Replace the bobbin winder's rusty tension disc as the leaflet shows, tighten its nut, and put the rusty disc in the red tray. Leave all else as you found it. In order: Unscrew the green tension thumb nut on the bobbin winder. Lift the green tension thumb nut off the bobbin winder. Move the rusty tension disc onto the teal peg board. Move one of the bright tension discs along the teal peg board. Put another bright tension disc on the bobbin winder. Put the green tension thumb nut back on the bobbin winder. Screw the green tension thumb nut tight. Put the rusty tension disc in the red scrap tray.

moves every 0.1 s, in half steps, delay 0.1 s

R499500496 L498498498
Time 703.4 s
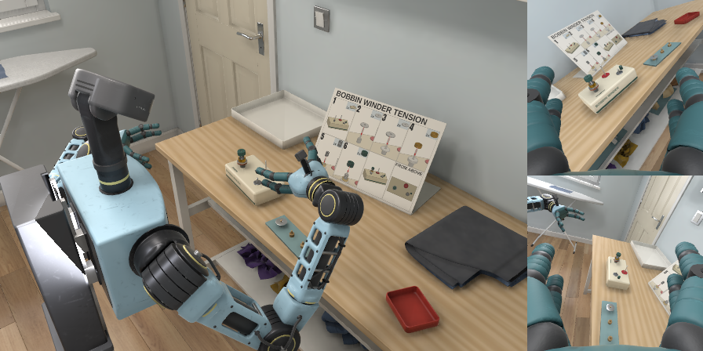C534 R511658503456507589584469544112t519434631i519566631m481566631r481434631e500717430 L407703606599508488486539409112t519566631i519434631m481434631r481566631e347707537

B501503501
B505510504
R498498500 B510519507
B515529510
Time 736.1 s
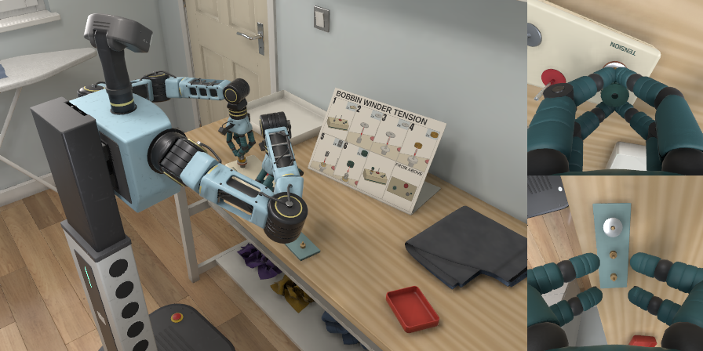C534 R507718561505600505586493550023t519480609i519520609m481520609r481480609e508684485 L475726630500600500416500555000t519506631i519494631m481494631r481506631e405677660

L498498500500352500500
L498498500500354500500e501512496
L498498500502354500500
L498498500502354500500
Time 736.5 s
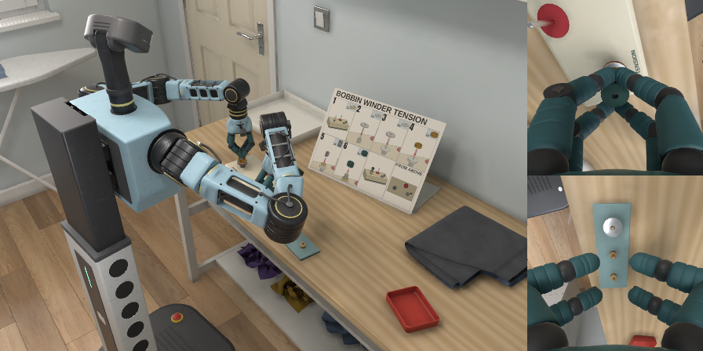C534 R507718561505600505586493550023t519480609i519520609m481520609r481480609e508684485 L475725630499600500404499471000t519506631i519494631m481494631r481506631e405680659

L498498500500352498500
L498496502500352498500e501512496
L498498502500352498500
L498498502502352500500
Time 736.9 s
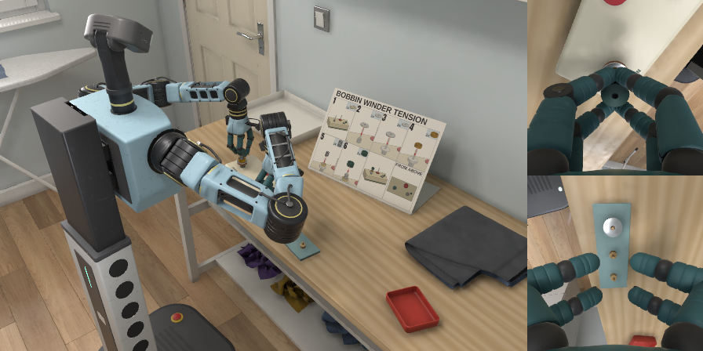C534 R507718561505600505586493550023t519480609i519520609m481520609r481480609e508684485 L475725630500600500462500408000t519506631i519494631m481494631r481506631e405682659

L498498500502352500500
L498498500500352500500e503516492
L498498500500360500500
L498498500500402500500
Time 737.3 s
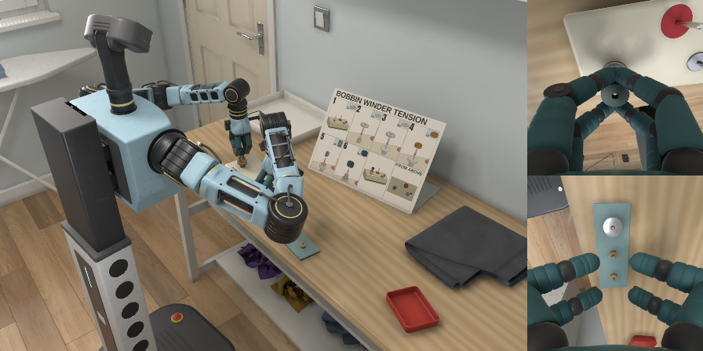C534 R507718561505600505586493550023t519480609i519520609m481520609r481480609e508684485 L476725630500600500547500412000t519506631i519494631m481494631r481506631e406685657

hold
hold
L498498502500496500500
hold
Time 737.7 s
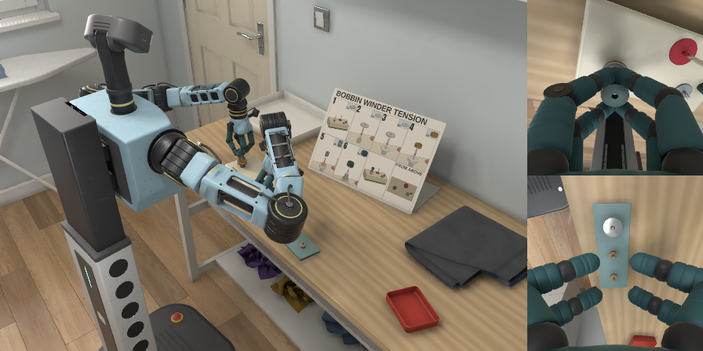C534 R507718561505600505586493550023t519480609i519520609m481520609r481480609e508684485 L476725630499600500572500431000t519506631i519494631m481494631r481506631e406687657

hold
L498498500500502500500t500493497i500511495m500511495r500489495
L498498500500512498500t500498498i500505497m500505497r500495497
L498498500500552498500t500503500i500498500m500498500r500502500
L498498502500598500500t500505500i500495500m500495500r500505500
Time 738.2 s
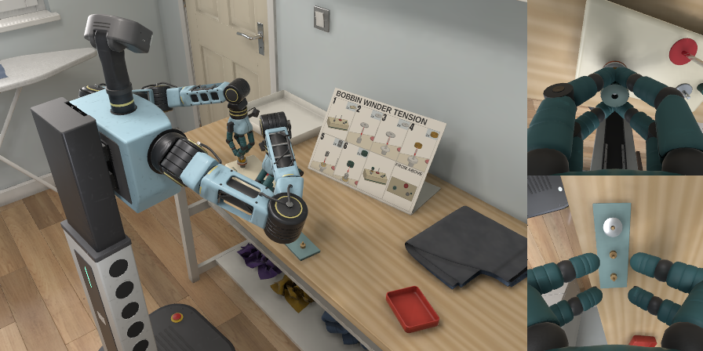C534 R507718561505600505586493550023t519480609i519520609m481520609r481480609e508684485 L476725630499600500571500430000t519506631i519494631m481493631r481506631e406687657

L498498502500630500500r500505500
L498498502500644500500t500504501i500497500m500495501
L498498500500646500500t500501500m500496501r500502500e499474510
L496500499500646500500m500498500r500500501
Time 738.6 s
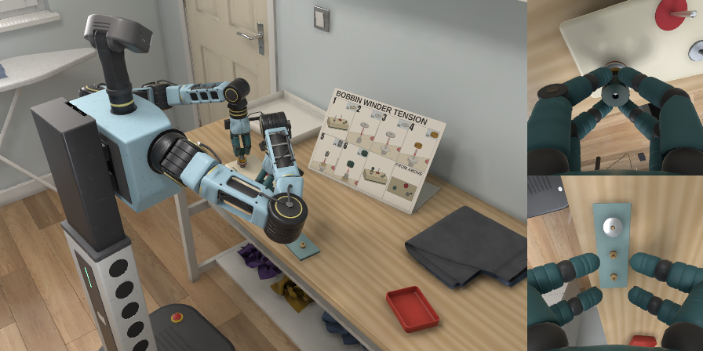C534 R507718561505600505586493550023t519480609i519520609m481520609r481480609e508684485 L476725631500600500513500401005t519511631i519489631m481489631r481512631e406684658

L496498499498646500500m500501500r500499500
L496498499498648500500m500501500
L498500500498648500500
L498500502500648500500
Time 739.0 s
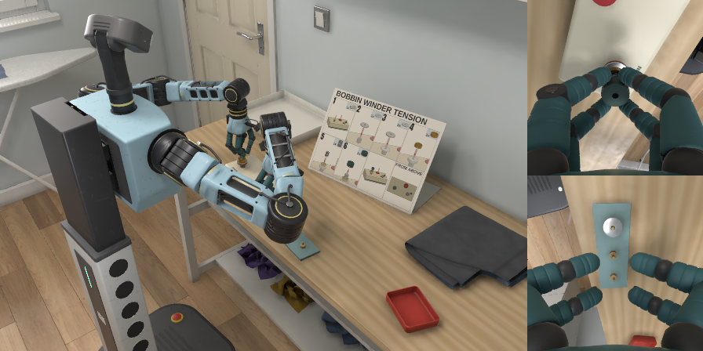C534 R507718561505600505586493550023t519480609i519520609m481520609r481480609e508684485 L475725630500600500432500426006t519511631i519488631m481488631r481512631e405681659

L498498502500646500500e501482504
L498498500500646500500
L498498500500646500500
L498500500500648500500
